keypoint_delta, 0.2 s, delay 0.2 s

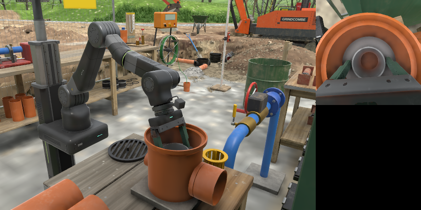R 58 419 712, 28 91 -30, -73 0 -68, 100. Base. Camera 577, 0 35 94, 100 -1 0

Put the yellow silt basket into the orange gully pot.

R513424509493500491510500506
